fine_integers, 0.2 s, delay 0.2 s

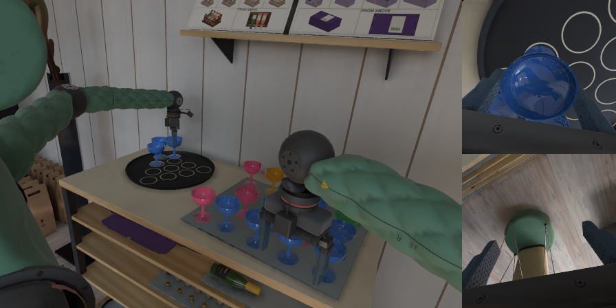R 483 -204 235, 0 0 -100, 0 -100 0, 110. L 902 747 119, -1 0 -100, -53 -85 1, 88. Base. Camera 81 -407 611, 68 63 -37, 69 -72 6
48254,-20355,23478,31388,-2,-39,11000,90152,74746,11941,30140,-8723,-74,8793,0,0,0

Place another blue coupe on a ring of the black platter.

48242,-20357,23481,31399,0,-45,11000,90159,74551,11782,30139,-8726,-72,8452,3,-1,-6
